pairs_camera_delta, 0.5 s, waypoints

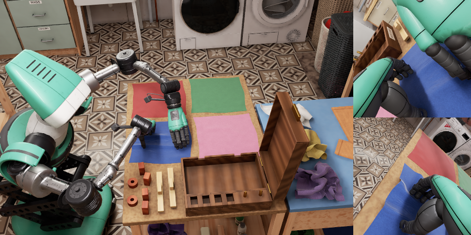R -138 92 1572, 5 71 70, -4 -70 71, 57, tips 15 11 124, 21 84 126, 4 82 125, -12 78 121, -27 80 109. L 6 86 1569, 21 70 68, -4 -69 72, 80, tips 15 1 124, 21 -94 125, 4 -94 125, -12 -95 122, -27 -95 107. Base. Camera 1171, -4 -72 -70

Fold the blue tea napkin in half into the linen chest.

R: position x=+0 y=+0 z=+0 rotation rx=+0.3 ry=-0.1 rz=+0.0 grip=-3 thumb thumb_x=+0 thumb_y=+1 thumb_z=+0 index index_x=+0 index_y=-1 index_z=-1 middle middle_x=+0 middle_y=+0 middle_z=+0 ring ring_x=+0 ring_y=+1 ring_z=+0 little little_x=+0 little_y=+1 little_z=+0 | L: position x=+0 y=+2 z=+1 grip=-3 thumb thumb_x=+0 thumb_y=-3 thumb_z=+0 index index_x=+0 index_y=+3 index_z=+0 middle middle_x=+0 middle_y=+3 middle_z=+0 ring ring_x=+0 ring_y=+2 ring_z=+0 little little_x=+0 little_y=+5 little_z=+1
